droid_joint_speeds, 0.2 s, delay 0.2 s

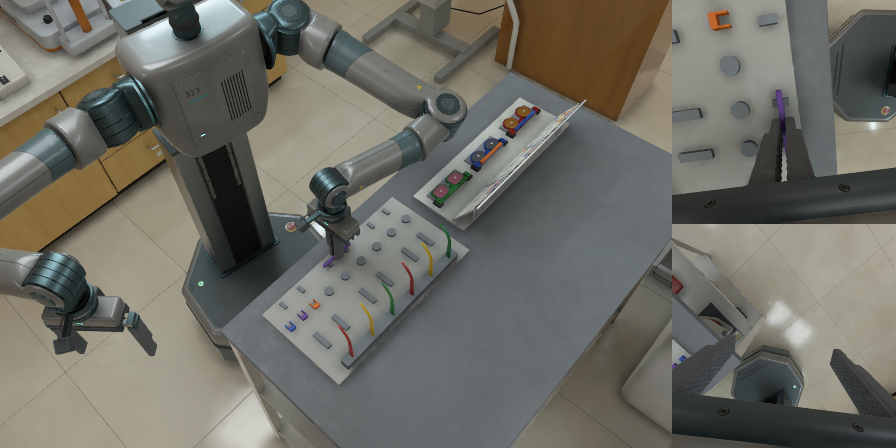R joints 112 73 -98 109 -79 101 -103, 503 -469 266, 0 1 -100, -64 -77 0, 128. L joints 72 27 -87 121 73 -93 13, 465 65 31, 0 -1 -100, -99 -17 0, 6. Torso joints 737. Base. Camera 1179 -359 1316, -50 30 -81, 59 80 -7

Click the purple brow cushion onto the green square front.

[0.00, 0.00, 0.00, 0.00, 0.00, 0.00, 0.01, 0.00, 0.07, 0.46, 0.09, 0.18, 0.13, 0.02, -0.28, 1.00, 0.000, 0.000, 0.000, 0.00]
